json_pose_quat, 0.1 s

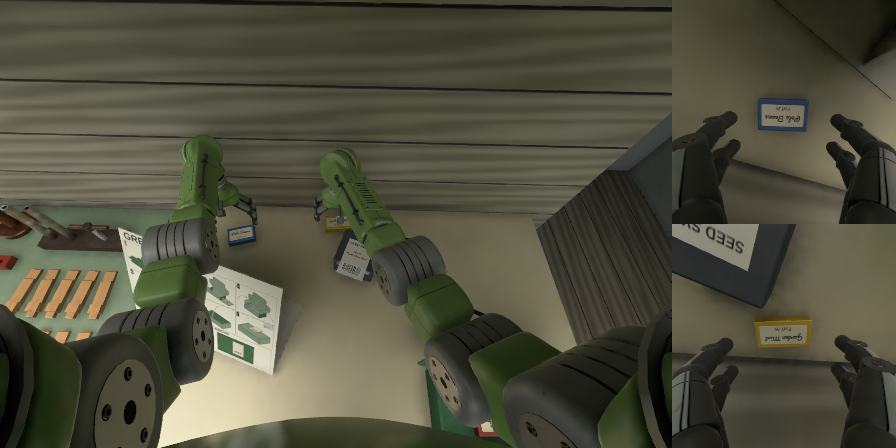R 607 -7 888, 16 1 -99, -6 100 0, 114, tips 19 -65 147, 18 65 147, -18 65 147, -18 -65 147. L 574 310 889, -14 -4 -99, -25 97 -1, 105, tips 18 60 147, 18 -61 147, -18 -61 147, -18 61 147. Base. Head 0 59. Camera 99 1 1664, 51 0 -86, 0 -100 0
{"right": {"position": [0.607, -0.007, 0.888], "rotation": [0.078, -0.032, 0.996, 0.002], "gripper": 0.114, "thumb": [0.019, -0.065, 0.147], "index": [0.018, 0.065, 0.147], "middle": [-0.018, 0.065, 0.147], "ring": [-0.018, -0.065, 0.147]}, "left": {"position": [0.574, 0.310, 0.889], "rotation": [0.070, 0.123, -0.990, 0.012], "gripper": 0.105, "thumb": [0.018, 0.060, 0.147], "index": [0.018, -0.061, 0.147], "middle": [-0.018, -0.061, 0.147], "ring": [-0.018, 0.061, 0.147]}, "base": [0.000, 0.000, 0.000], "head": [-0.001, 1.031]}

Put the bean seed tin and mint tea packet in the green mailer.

{"right": {"position": [0.607, -0.008, 0.852], "rotation": [0.079, -0.032, 0.996, 0.002], "gripper": 0.110, "thumb": [0.019, -0.063, 0.148], "index": [0.018, 0.062, 0.148], "middle": [-0.018, 0.061, 0.148], "ring": [-0.018, -0.061, 0.148]}, "left": {"position": [0.570, 0.307, 0.852], "rotation": [0.072, 0.119, -0.990, 0.011], "gripper": 0.094, "thumb": [0.018, 0.054, 0.147], "index": [0.018, -0.052, 0.148], "middle": [-0.018, -0.052, 0.148], "ring": [-0.018, 0.052, 0.148]}}
